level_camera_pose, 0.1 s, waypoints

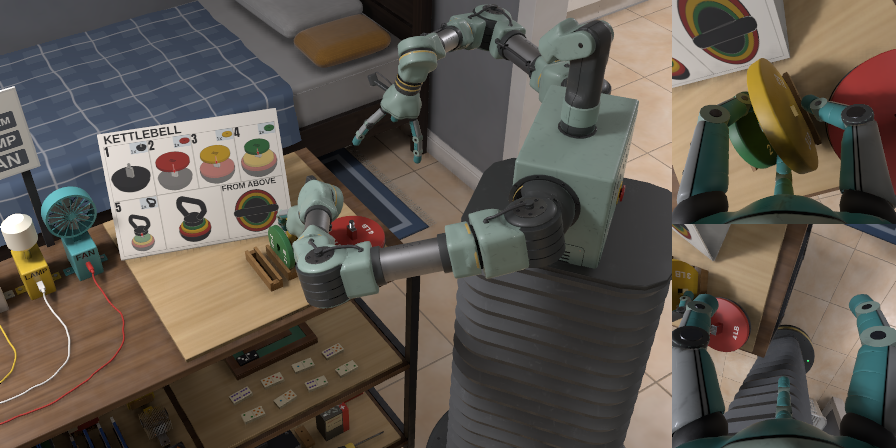R 81 1153 1654, -24 97 9, 92 20 34, 142, tips 0 -84 146, 72 42 146, -73 42 146. L -139 1295 1484, -27 82 51, 87 -3 50, 46, tips 0 31 146, 27 -16 146, -27 -16 147. Base. Camera 2202, -3 65 76, 100 4 0
R520788663476597509592520534142t500500500i500500500m500500500 L465824621473582551587497550046t500500500i500500500m500500500 B500500500

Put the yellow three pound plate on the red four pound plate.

R520788663475596509591520535142t500499500 L465824621473582551587497550044t500498500i498501500m502501500 B500500501
